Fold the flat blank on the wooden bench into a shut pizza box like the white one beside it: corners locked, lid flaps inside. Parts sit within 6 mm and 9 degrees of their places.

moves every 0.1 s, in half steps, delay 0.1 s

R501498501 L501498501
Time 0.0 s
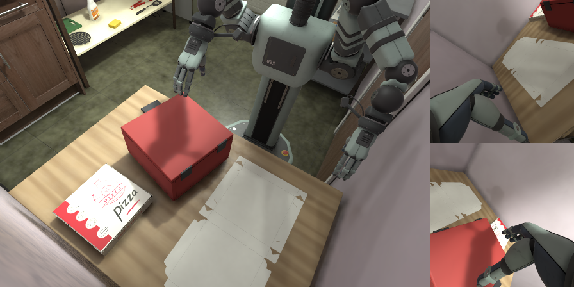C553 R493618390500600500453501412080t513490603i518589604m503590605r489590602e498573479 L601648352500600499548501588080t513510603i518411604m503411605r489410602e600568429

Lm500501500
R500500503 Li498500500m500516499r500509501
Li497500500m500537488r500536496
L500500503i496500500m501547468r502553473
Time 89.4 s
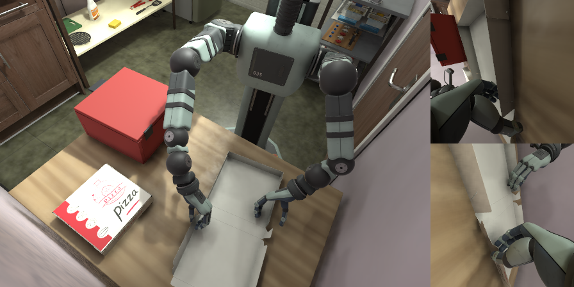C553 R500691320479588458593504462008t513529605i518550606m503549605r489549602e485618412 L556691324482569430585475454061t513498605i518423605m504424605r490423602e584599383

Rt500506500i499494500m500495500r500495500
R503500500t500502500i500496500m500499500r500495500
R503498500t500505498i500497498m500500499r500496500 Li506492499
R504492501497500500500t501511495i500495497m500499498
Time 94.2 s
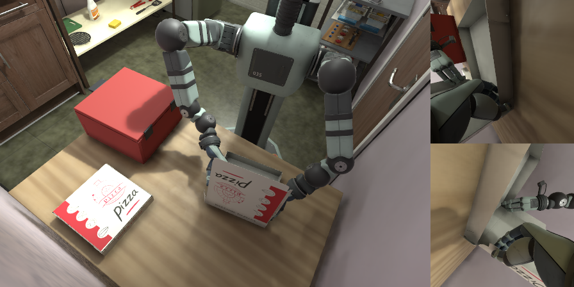C553 R510678345464534413593500462001t512531605i517545605m504545604r489544602e475603423 L556691324483570430584474453015t515462603i515421605m503447602r489450599e583598384

R499498501504500498500t500491500i500511500m500511501r500512500 L502496504501498501500t498509501i501503500m500497502r500494502
R500498503504500498500t500489500i500513500m500513501r501509499 L503482514507490510500t498514501i502504500m500496502r500494502
R499498504504500498500r501509500 L505468524515480517500t498514501i502504500m500496502r500495502
R499498504506500497500i500506500r500507500 L505460527517476519500t499510501i502503500
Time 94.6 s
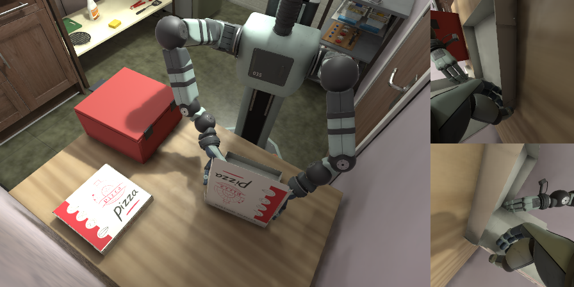C553 R510679345465537414593500462024t512521605i517557605m504558605r489556602e475601424 L557688326484572432588479457025t514472604i516425605m503444604r489444601e584596384

L502456524517476519500i501503500r500498501
R499500501504500498500r500502500 L499454521519474521500i500503500m500499500
R500500503504500498500 L499454518519474521500i500503500
R500498503504500498500 L500454517517474519500t500501500i500503500
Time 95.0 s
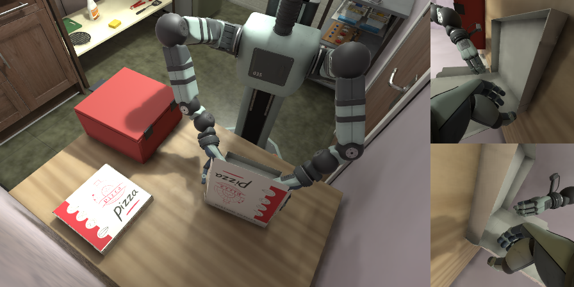C553 R509679345465541415593500462030t512518605i517561605m504561605r489562602e475600425 L557679331485578440596498473031t513479605i517428605m503442605r489441602e588589388

R500498503504500498500 L500454514517476519500i500503500
R499498501506500497500 L497452511516476521500i500503500
L496452510519474521500i500503500
R499500504504502498500 L496454510519474521500i500503500
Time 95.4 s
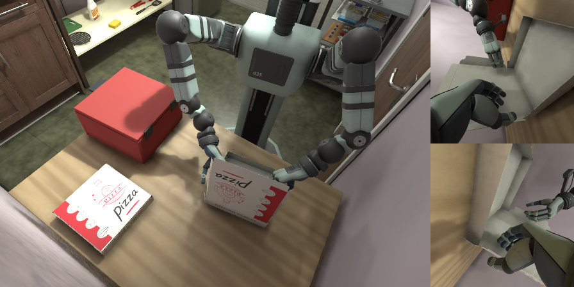C553 R509679346466544417593500462030t512518605i517561605m504561605r490562602e475598426 L557669333483583447599515492030t513480605i517432605m503442605r489441602e592582393

R499500504504502498500 L496454510517476519500i500503500
R500498503504500498500 L496452507517476519500i500503500
R499498501504500498500 L494452506517474519500i500503500
R497498503506500497500 L494452503517474519500i500503500
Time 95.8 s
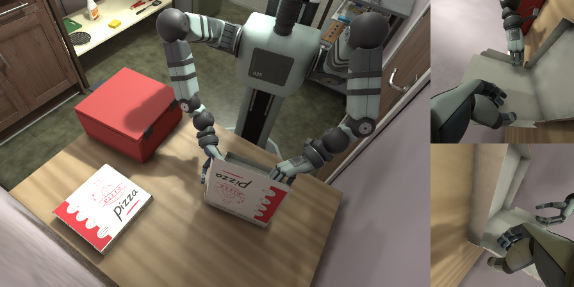C553 R509679346466547419592500462030t512518605i517561605m504561605r490562602e476597426 L556659335480587456595529514029t513480605i517436605m503442605r489441602e595576399

R499500504506500497500 L493452502517476519500i500503500e499482527
R499508501508500497500 L493452502516476521500
R499516499510500496500 L492452500516474521500i500503500
R501520499511500494500 L491452497519474521500
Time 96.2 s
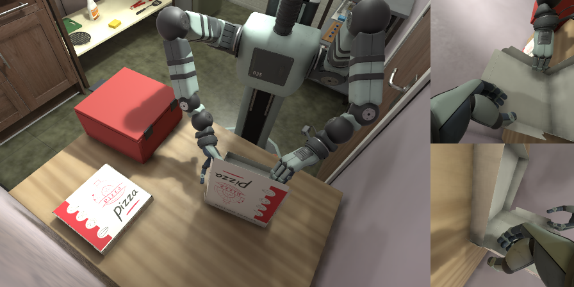C553 R508680346467553422592500461030t512518605i517561605m504561605r490562602e476596427 L554649335474589462585539535027t513480605i517439605m503442605r489441602e596571405

R501520499514500494500 L493454496519474521500
R499520499514500494500 L491454495517476519500
R499520499513500495500 L490454493517476519500
R499522499513500495500 L490454490517474519500
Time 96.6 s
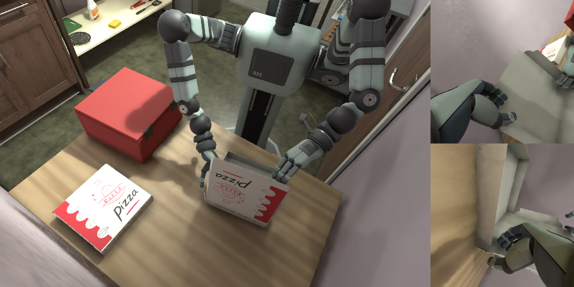C553 R508685345470561427592500462030t512518605i517561605m504561605r490562602e477598425 L551639334467589469570545556026t513480605i517441605m503442605r489441602e596567412

R499522499513500495500 L490456488517474519500
R499520499511500494500 L487460482517474519500
R499518499511500494500 L488464475518474522500
R500512500508500497500 L488476466518474522500
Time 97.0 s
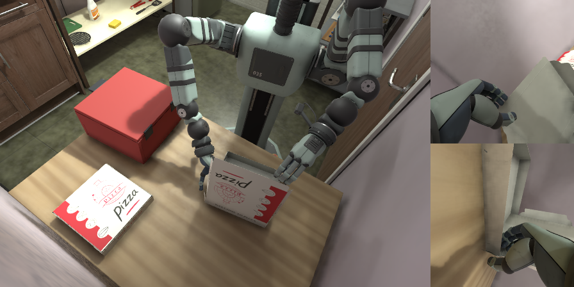C553 R508690345472569433592500462030t512518605i517561605m504561605r490562602e477600424 L549630331460588474551545574026t513480605i517441605m503442605r489441602e595566417

L491488463516476518500
L494496478509486511500
hold
L503498503501498501500
